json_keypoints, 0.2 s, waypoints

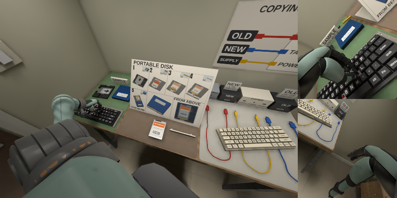R 298 -479 172, 0 0 -100, 100 0 0, 81, tips 13 -10 103, 18 89 104, 3 90 105. L 187 554 48, 0 0 -100, -94 -33 0, 11, tips 12 -26 105, 20 -50 106, 5 -50 105. Base. Head 39 43. Camera 126 52 551, 46 46 -76, 63 -77 -9
{"right": {"points": [298.3, -479.3, 291.7, 248.1, -479.0, 171.7, 348.7, -479.0, 171.7], "thumb": [12.6, -10.4, 103.3], "index": [17.8, 89.0, 104.3], "middle": [3.4, 89.6, 105.3]}, "left": {"points": [187.7, 554.3, 168.1, 172.7, 549.1, 48.2, 202.2, 559.4, 48.1], "thumb": [12.4, -26.2, 104.7], "index": [20.2, -50.5, 105.9], "middle": [5.0, -49.7, 105.2]}, "base": [0.0, 0.0, 0.000], "head": [0.687, 0.754]}

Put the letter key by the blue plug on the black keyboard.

{"right": {"points": [298.2, -479.3, 291.8, 248.0, -478.9, 171.8, 348.6, -478.9, 171.8], "thumb": [12.6, -10.3, 103.3]}, "left": {"points": [187.9, 554.0, 162.1, 178.1, 550.7, 42.1, 197.0, 557.3, 42.1], "thumb": [12.8, -32.8, 102.9], "index": [19.5, -48.3, 105.1], "middle": [4.8, -46.1, 103.7]}}
